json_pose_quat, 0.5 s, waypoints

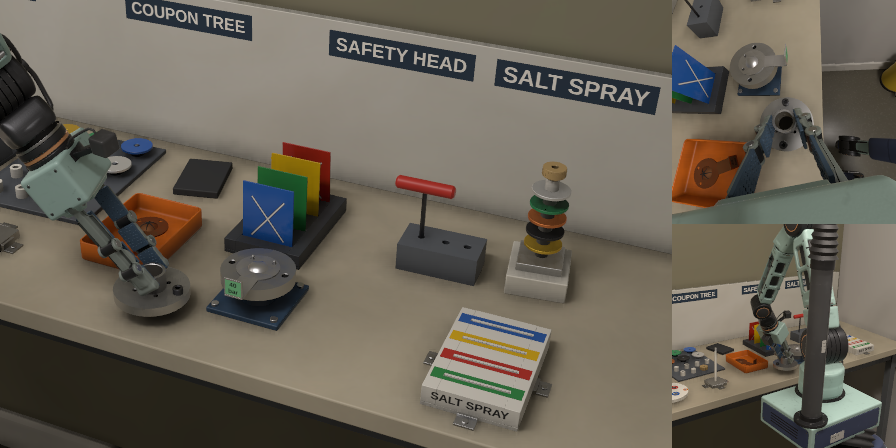R 407 -172 62, 16 -55 -82, -96 -27 0, 35. Base. Camera -500 -766 775, 80 30 -52, 37 -93 3
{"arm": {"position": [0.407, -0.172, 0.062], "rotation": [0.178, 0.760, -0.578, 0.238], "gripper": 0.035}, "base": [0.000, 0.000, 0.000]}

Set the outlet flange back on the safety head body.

{"arm": {"position": [0.407, -0.171, 0.166], "rotation": [0.179, 0.758, -0.578, 0.242], "gripper": 0.000}}
